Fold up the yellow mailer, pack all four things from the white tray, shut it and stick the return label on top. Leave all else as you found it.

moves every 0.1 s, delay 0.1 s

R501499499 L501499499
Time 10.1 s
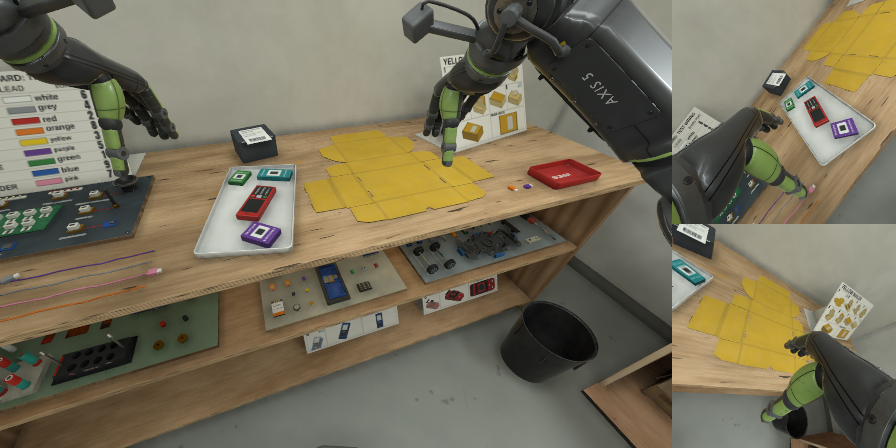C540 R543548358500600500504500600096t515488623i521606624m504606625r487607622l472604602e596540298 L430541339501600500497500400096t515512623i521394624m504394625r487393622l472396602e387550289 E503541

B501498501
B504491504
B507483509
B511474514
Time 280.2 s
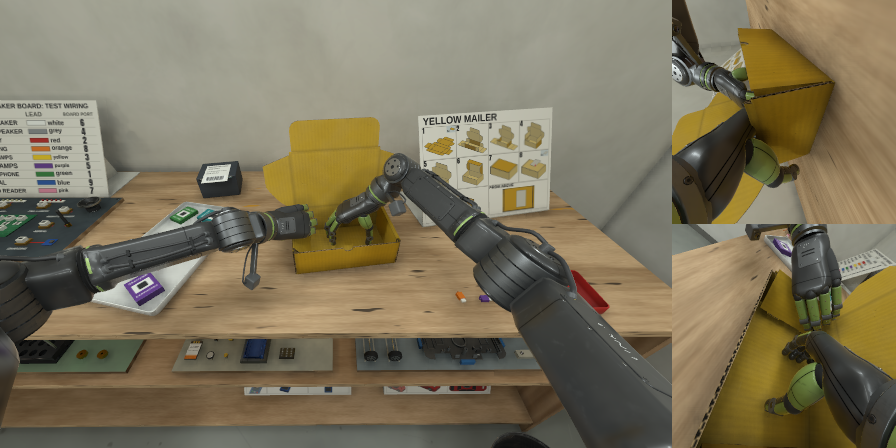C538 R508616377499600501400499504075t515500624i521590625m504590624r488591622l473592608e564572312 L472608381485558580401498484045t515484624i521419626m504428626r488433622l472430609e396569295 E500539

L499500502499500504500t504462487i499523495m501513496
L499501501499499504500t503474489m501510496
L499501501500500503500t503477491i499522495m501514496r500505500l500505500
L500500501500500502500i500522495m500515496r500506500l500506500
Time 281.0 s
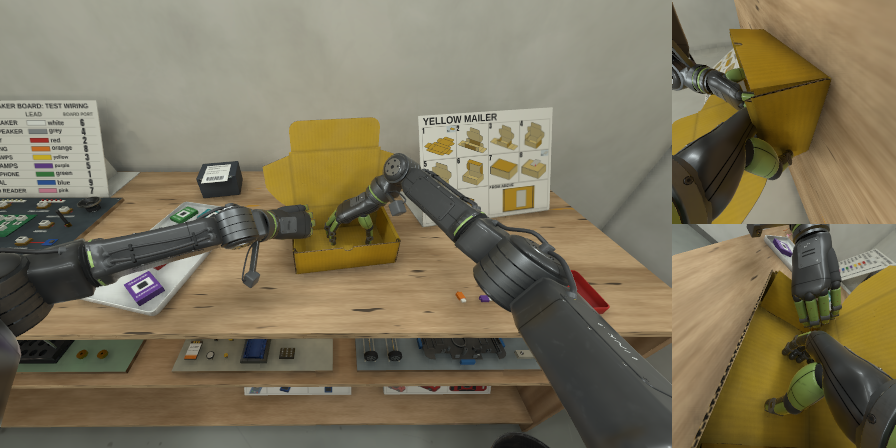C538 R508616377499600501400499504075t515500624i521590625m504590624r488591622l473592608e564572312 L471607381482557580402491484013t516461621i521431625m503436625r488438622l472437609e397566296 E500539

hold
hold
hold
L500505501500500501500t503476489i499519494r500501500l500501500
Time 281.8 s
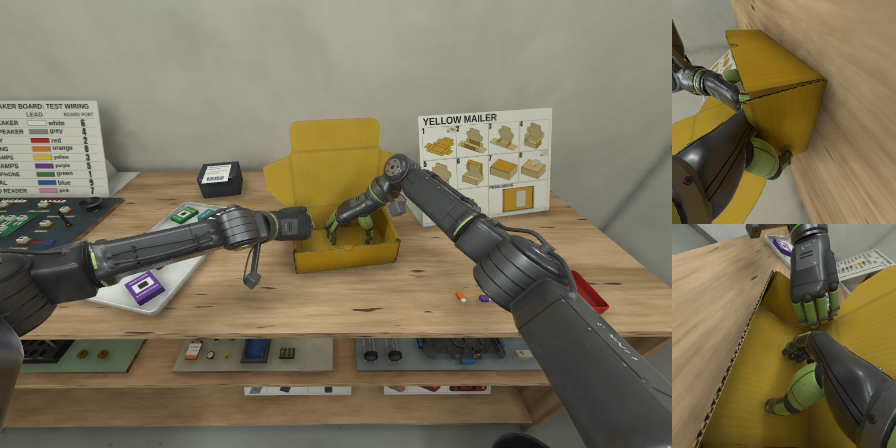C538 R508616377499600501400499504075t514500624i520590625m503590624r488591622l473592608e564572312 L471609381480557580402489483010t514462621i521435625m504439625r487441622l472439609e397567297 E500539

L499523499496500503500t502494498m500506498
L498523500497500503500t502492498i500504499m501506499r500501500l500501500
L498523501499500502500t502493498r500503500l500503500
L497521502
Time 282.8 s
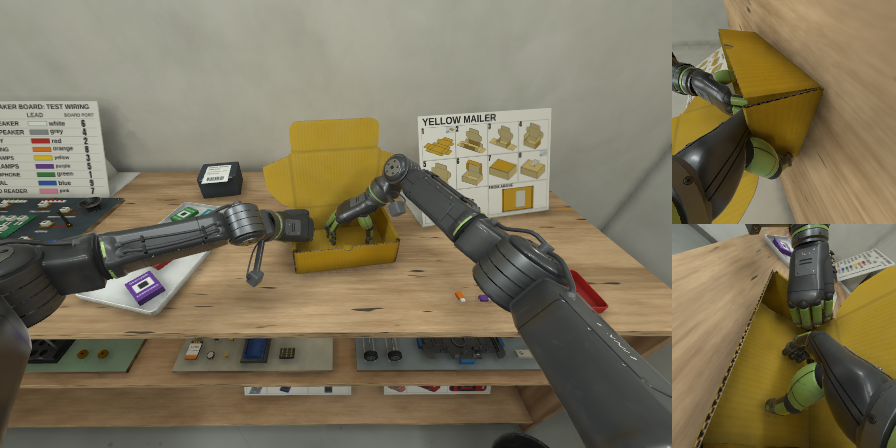C538 R508616377499600501400499504075t514501624i520590625m503590624r488591622l473592608e563572313 L472612380478564574403485483006t514464623i521441623m504444625r488445622l473443609e400565299 E500539

R502494502498500499500t502519500i501489500m501494500
R504484501499501499500t502533496i500482499m501489499 L496518502
R505468499499504499500t503541491i499478497m500488498r500497500l500498500
R500501500500500500500t503536488i499477496m500484498r500495500l500495500 L500500500500500500500t502492498
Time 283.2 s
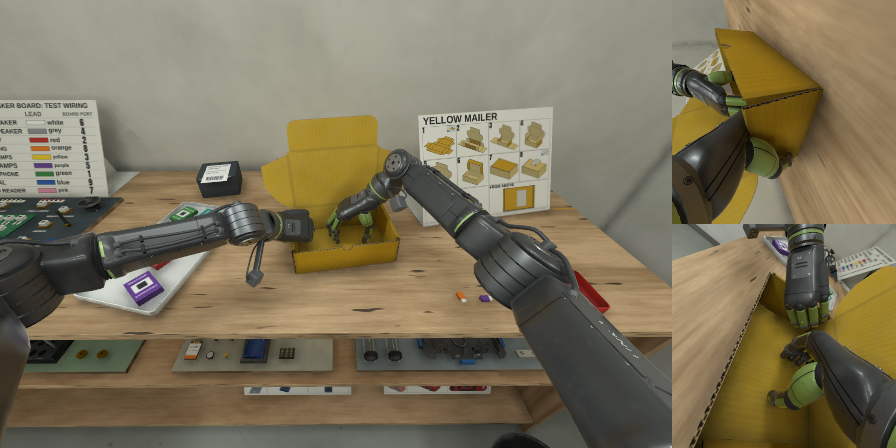C538 R510611376500600500400500506039t516525623i521576625m504582624r488583622l473585609e565569312 L472612379478564573403485484006t514465623i521442623m504445625r488445622l472444609e399565298 E500539

Rt502524490i500484496m500486498
Rt501510496 Li500501500m500504498r500501500
Rt500502500i500497499m500496500
hold
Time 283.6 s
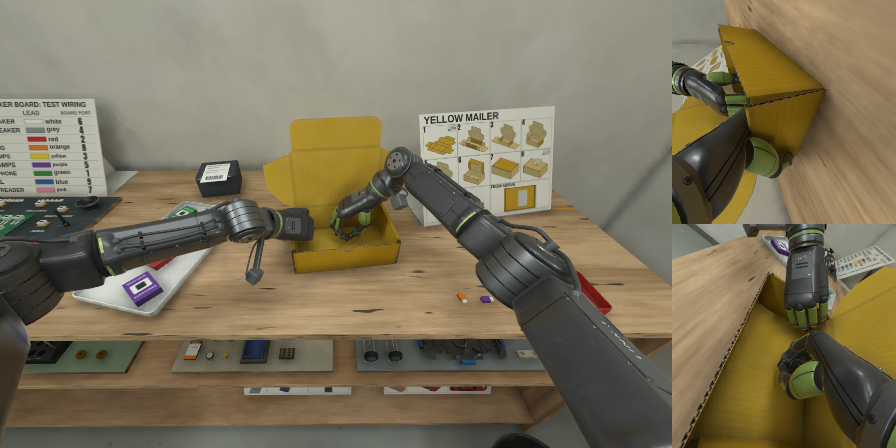C539 R509613376500600500400500505000t518552615i521560622m504567622r488579622l473580609e564571310 L472612379478566572403485483006t515464623i521441624m504444625r487445622l472444609e400564297 E500539

Rt497472509i501511503m500505503r500493500l500493500 Lt500493498
R500500499t497466509i501517504m500511503r500499500l499500500
R501492499500502500500t498469507i501516503l500501500
R504472498500507500500l500504500
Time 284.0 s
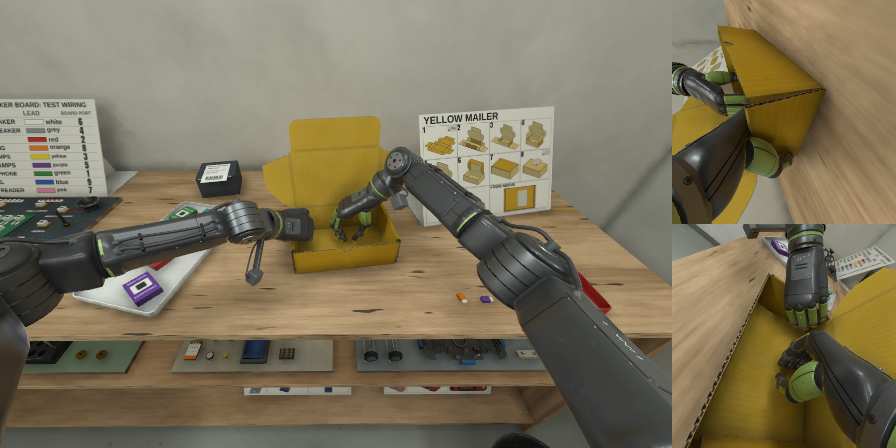C539 R509613376500600500400500505024t516532623i521569625m504571625r488575622l473576609e564571311 L472612379478565572403485483006t515464623i521441624m504444625r487445622l472444609e399564297 E500539

R507454497501511501500m500502500 Lm500505499
R508449497501512501500t500498500
R508452498501513501500e516479499
R508457500503514502500e517482498
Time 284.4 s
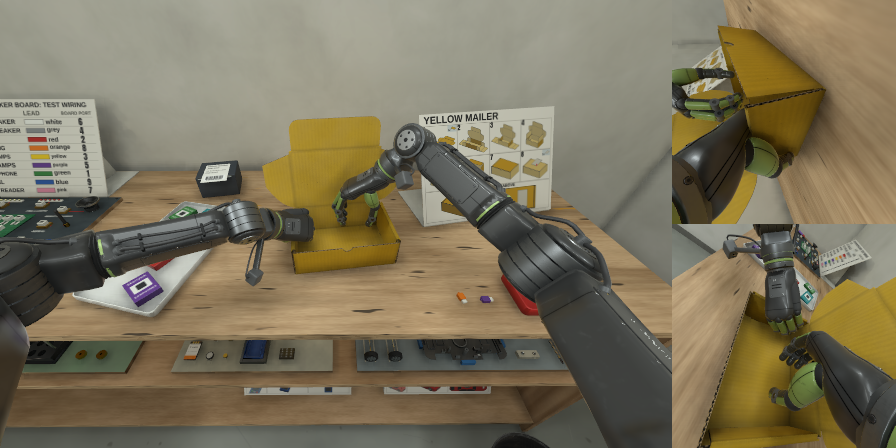C538 R512597375500600501402499519046t515517624i521577626m504577626r488578622l473580609e571566310 L472612379477565572403485483006t515464623i521441624m504444626r487445622l472444609e399564297 E500539

R507463502505515503500e518487496 Lt499492498
R505469502507515504500
R504473501508516504500 Lm500504498
R504473501509516504500
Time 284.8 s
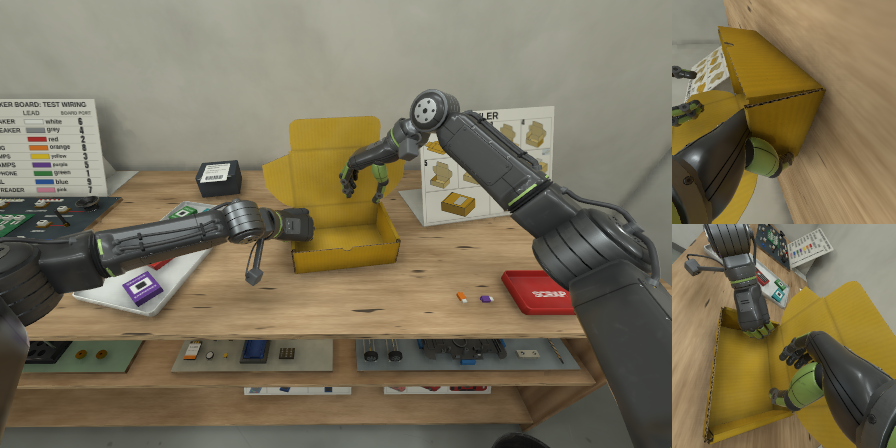C538 R514580376496600508409493540046t515516624i521578626m504578626r488578622l473580609e580559309 L472612379478565572403485483006t514464624i521442624m504444626r487445622l472444609e399564297 E500539

R504473502509516504500
R503474502509516504500
R502473503508516504500
R500471508508516505500
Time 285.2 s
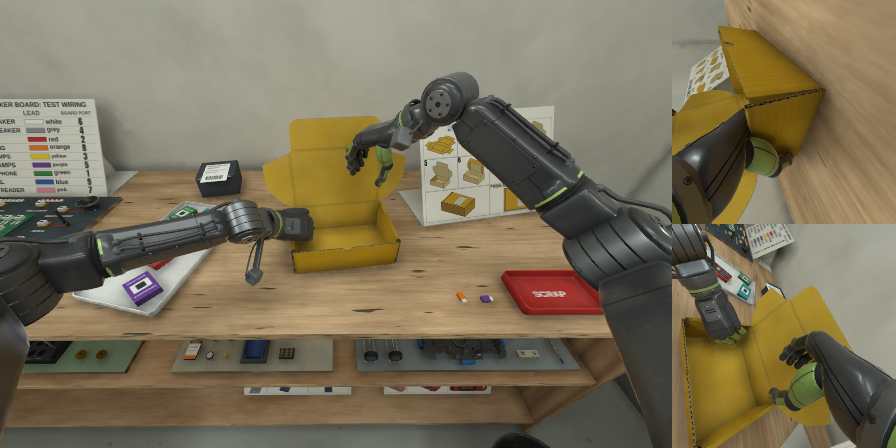C538 R516568378494597523422481560046t515516624i521578626m504578626r488578622l473580609e587557306 L472612379478565572403485483006t514464624i521442624m504444626r487445622l472444609e399564297 E500539

R498469512507516506500
R496466516505516506500
R494464518504516507500
R493463519505517507500e479478506
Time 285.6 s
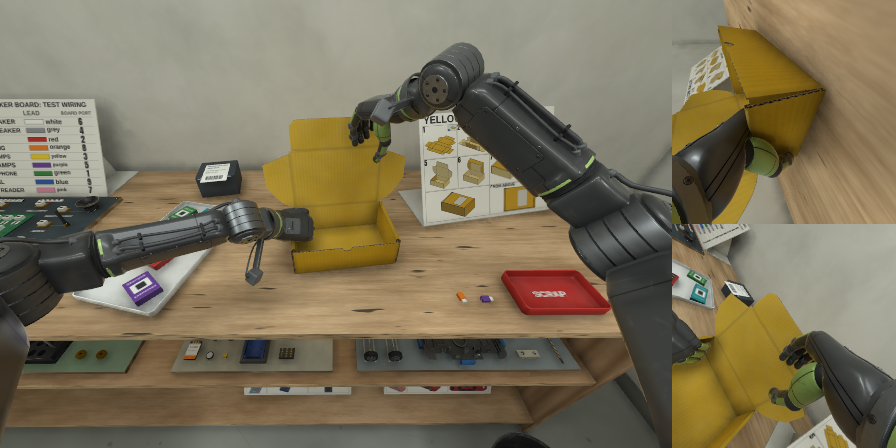C538 R515553385493593535444467576046t515516624i521578626m504578626r488578622l473580609e582549308 L472612379478565572403485483006t514464624i521442624m504444626r487445622l472444609e399564297 E500539

R493466518505516507500e479479505
R494471518504515506500
R495484518503512505500
R496502516502507503500
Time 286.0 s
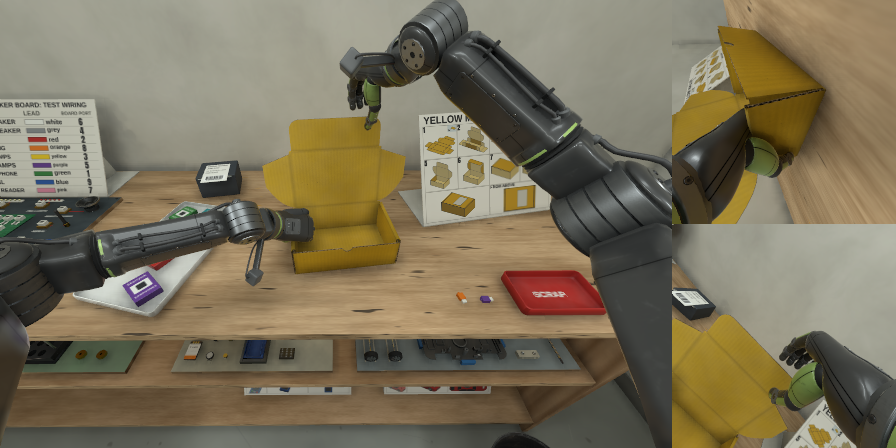C538 R512540393492591541465459584046t515516624i521578626m504578626r488578622l473580609e575543309 L472612379478565572403485483006t514464624i521442624m504444626r487445622l472444609e399564297 E500539

R497517514502503501500 Lt498493497m501505497r500501499
R498525514
R498523511
R499513505
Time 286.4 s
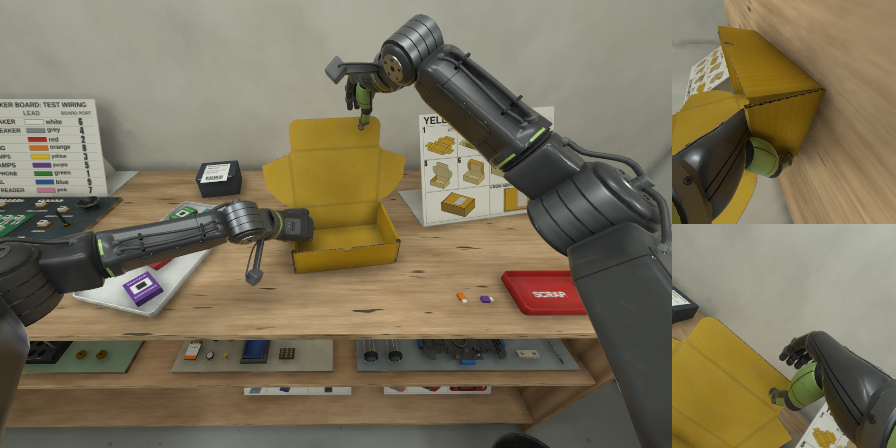C538 R510546400493590544471456585046t515516624i521578626m504578626r488578622l473580609e571545310 L472612379478565572403485483006t514464623i521442624m505444625r487446622l472444609e399564297 E500539

R500503500
hold
hold
Rt500505500i500495500m500495500r500495500l500495500
hold
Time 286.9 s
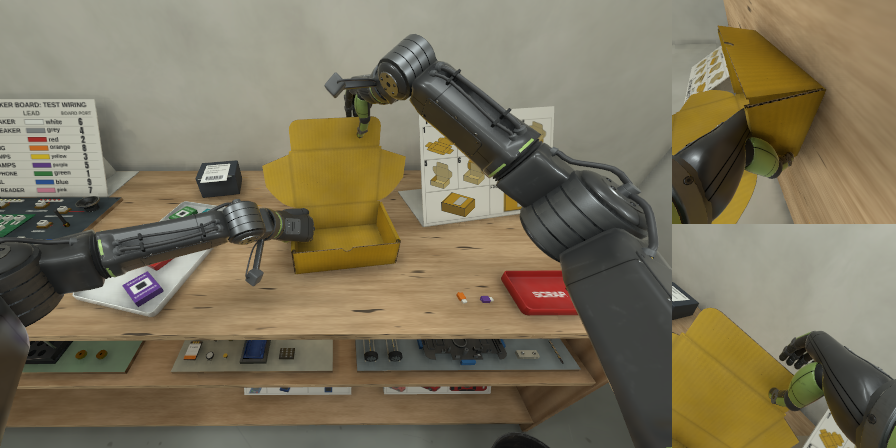C538 R510549402493590544471456585046t515516624i521578626m504578626r488578622l473580609e570547311 L472612379478565572403485483006t514464623i521442624m505444625r487446622l472444609e399564297 E500539

Rt500505500i500494500m500494500r500495500
Rt500504500i500494500m500494500r500494500l500496500
Rt500504500i500494500m500494500r500494500l500495500
Ri500494500m500494500r500494500
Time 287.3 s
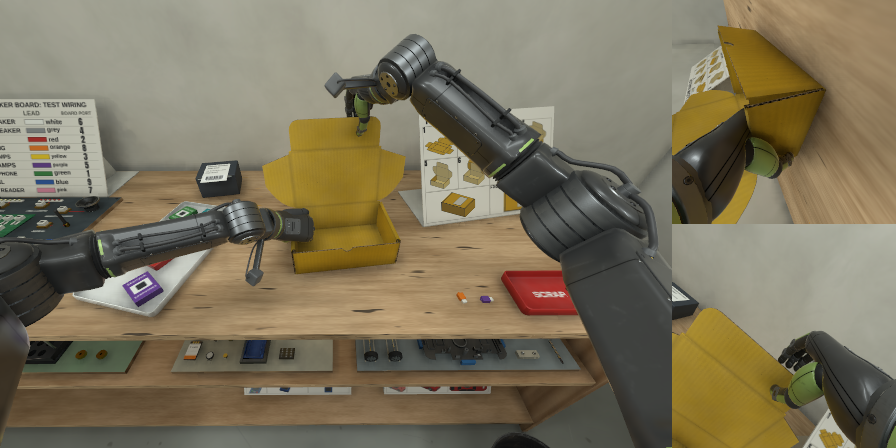C538 R510549402493590544471456585033t515522624i521570626m504570626r488570622l473574609e570547311 L472612379478565572403485483006t514464623i521442624m505444625r487446622l472444609e399564297 E500539

Rt500504500i500494500m500494500r500494500l500495500
Rt500504500i500494500m500494500r500494500l500495500
Rt500504500i500494500m500494500r500494500l500495500
Rt500504500i500494500m500494500r500494500l500495500
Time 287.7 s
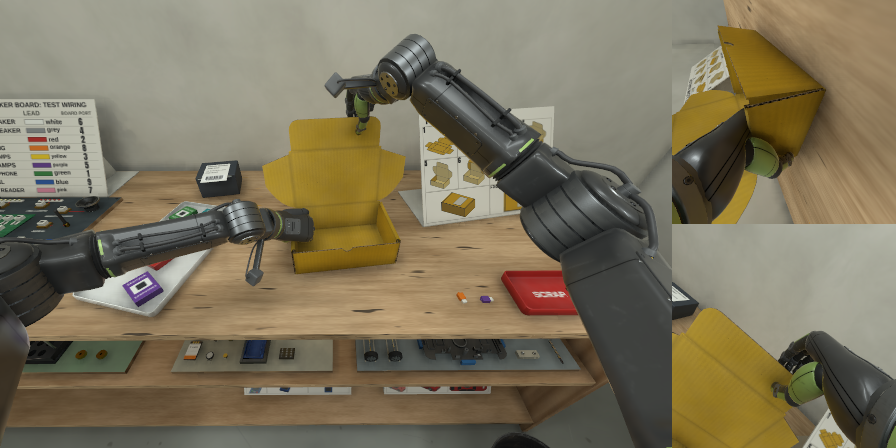C538 R510549402493590544471456585022t515526624i521563626m504563626r488564622l472569609e570547311 L472612379478565572403485483006t514464623i521442624m505444625r487446622l472444609e399564297 E500539

Rt500505500i500494500m500494500r500494500l500495500
Rt500505500i500494500m500494500r500494500l500495500
Rt500505500i500493500m500494500r500494500l500495500
Rt500505500m500495500r500495500l500495500
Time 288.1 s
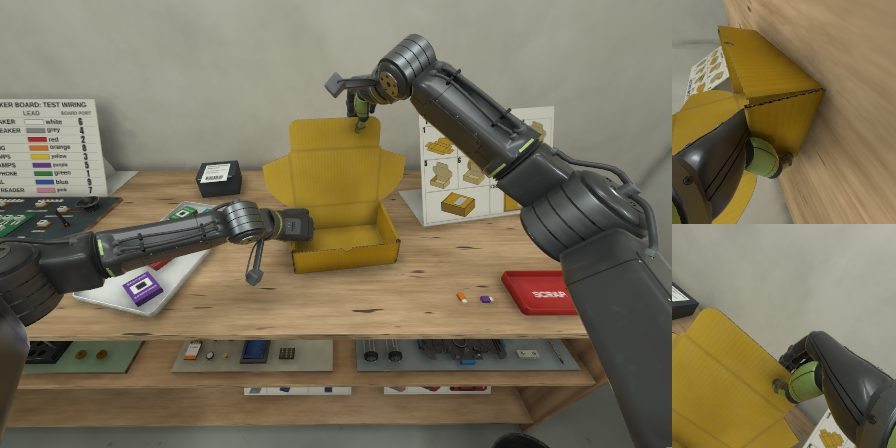C538 R510549402493590544471456585010t515531624i521556626m504556626r488556622l472562609e570547311 L472612379477565572403485483006t514464623i521442624m505444625r487446622l472444609e399564297 E500539

Rt500502499m500499499r500494499l500492500
Rt501511496i499492496m500498498r500494499l500490500
Rt502520493i498488494m500497497
Rt502525491i498487494m500495498r500498500
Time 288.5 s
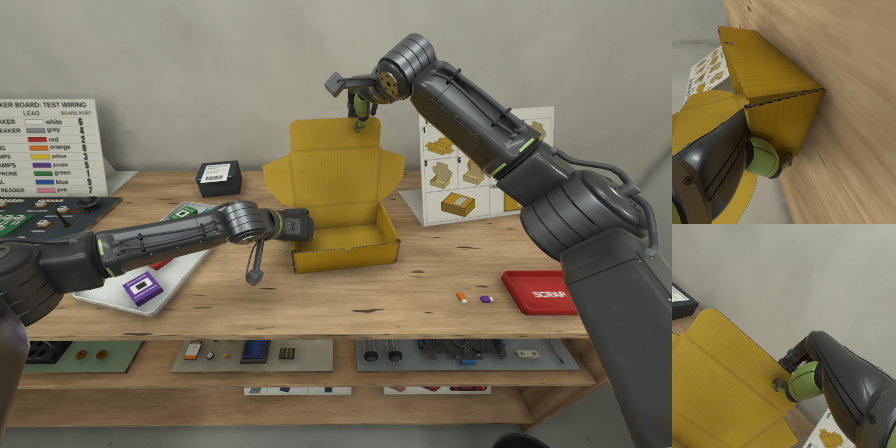C538 R510549402493590544471456585004t515533624i521552626m504551624r488548621l472552610e570547311 L472612379477565572403485483006t514464623i521442624m505444625r487446622l472444609e399564297 E500539

R500498499500500501500t502522492i499490496l501498499
Rr501497498l501498499
Rt502521492i500489496r501496498 Lt498492498
Lr500500501
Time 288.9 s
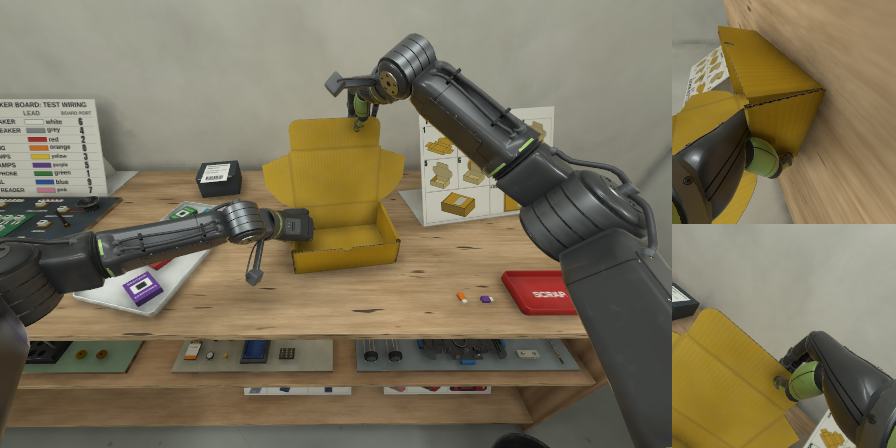C538 R510550402492590543472457585000t515535624i521551625m504549624r488548621l472550609e570547311 L472612379477565572403485483006t514464623i521442624m505444625r487446622l472444609e399564297 E500539

Rr500498499
hold
Lr500501499
hold
R501498500 Lt498492497
hold
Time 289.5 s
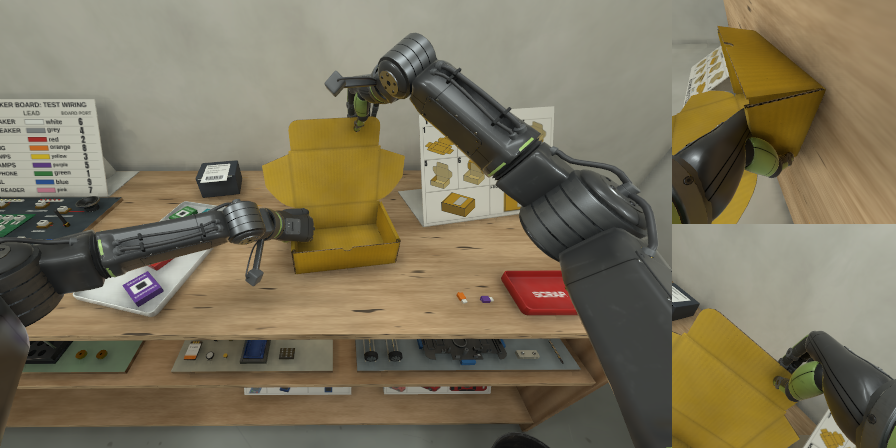C538 R510549402492590543472457586000t516535624i522551625m504549624r487547621l472550609e570547311 L472612379477565572403485483006t514464623i521442624m505444625r487446622l472444609e399564297 E500539

hold
R502499493503500500500
R503500486506500500500i498490496m501497498r501497499
R505504482510501501500
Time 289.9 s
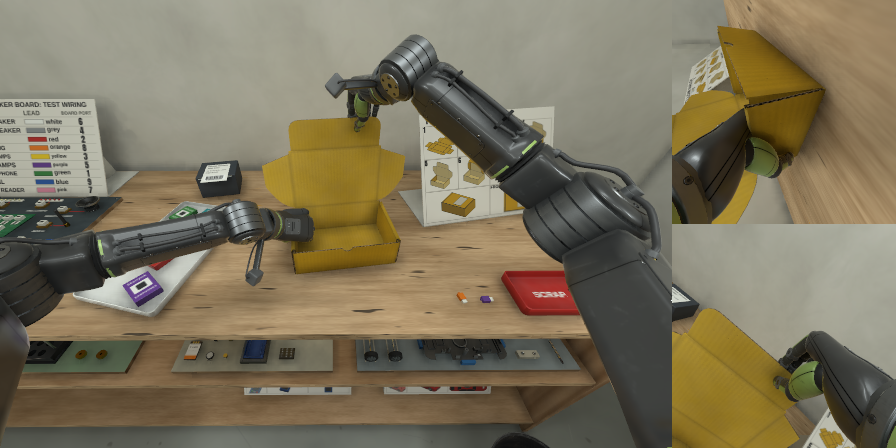C538 R510549400492589545472454584000t516535624i522551625m504549624r487547621l472550609e571548311 L472612379478565572403485483006t514464623i521442624m505444625r487446622l472444609e400564297 E500539

R505508480513500502500
R504512480515500503500e529524491
R503517481516500503500
R503520485515500502500
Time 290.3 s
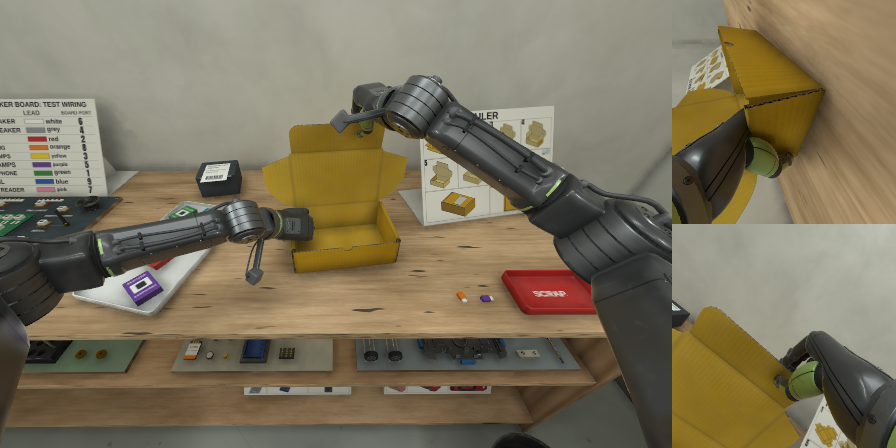C538 R512550392489577563474436573000t516537623i521551625m505550624r488548622l472550609e583555308 L472611379477565572403485483006t514464623i521442624m505444625r487446622l472444609e400563298 E500539

R502523489513500502500t501517494i499488495m500494497r501495497
R501525493510500502500
R501527496508501502500t501514495i499486494m500492496
R501527497510501502500
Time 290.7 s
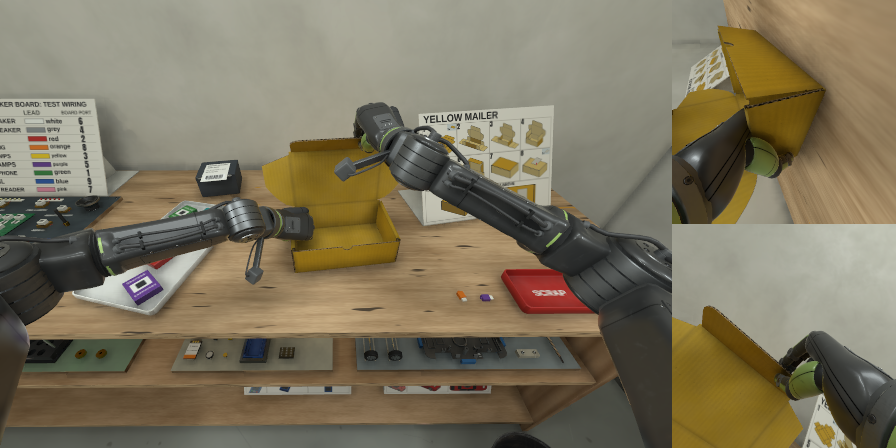C538 R512555388487562577476422558000t516539623i521552626m505550624r488548621l473549609e590566304 L472611379477565572403485483006t514464623i521442624m505444625r487446622l472444609e399564298 E500539

R501526497513500502500t501516494m500494497r500497498
R501524498515500503500
R500522500512500502500t500518493i498488495r500499499e497531489 Lm500506497
R500509502501500500500e498504498
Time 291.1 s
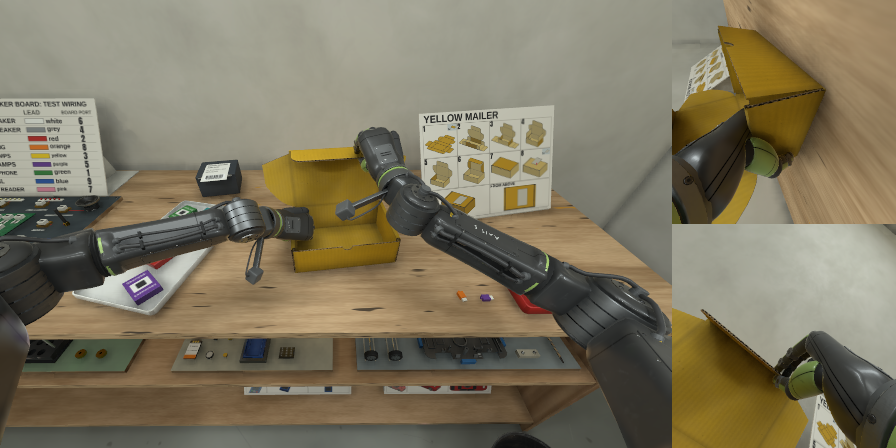C538 R513562387485541590479410537000t516537624i522552626m505551624r487547620l473549609e591584299 L472611379477565572403485483006t514464623i521442624m505444625r487446622l472444609e400564298 E500539

R500494503490501499500e501479507
R499486505485501498500
R499482507484500497500
R499481508485500497500
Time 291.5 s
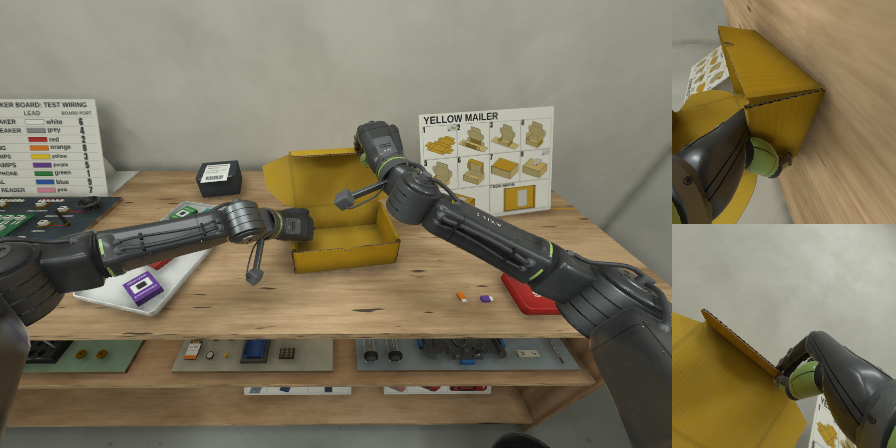C538 R512559388486553584478416550000t516537624i521552626m505550624r488547620l473549609e591577301 L472612379477565572403485483006t514464623i521442624m505444625r487446622l472444609e400564298 E500539

R499483508487500498500
R500490504492500499500t500518493i499487495m500493497
R500496500497500499500
hold
